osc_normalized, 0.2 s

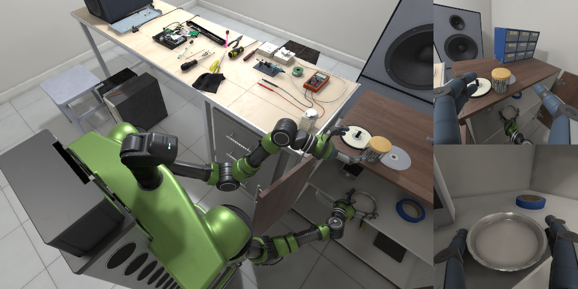R 737 -532 464, 85 -50 -18, -49 -87 10, 126, tips 0 -75 146, 12 73 147, -12 74 147. L 582 -344 938, 80 -56 -19, -57 -82 0, 96, tips 0 58 145, 12 -56 147, -12 -56 147. Camera -48 -347 1583, 41 43 -80, 68 -73 -4

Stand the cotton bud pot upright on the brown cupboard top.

[-0.128, 0.073, 0.038, 0.000, 0.000, 0.000, -1.00, 0.000, 0.000, 0.000, 0.000, 0.000, 0.000, 0.000, 0.000, 0.000, 0.000, 0.000, 0.000, 0.000, 0.000, 0.000, -0.53, 0.000, 0.000, 0.000, 0.000, 0.000, 0.000, 0.000, 0.000, 0.000]
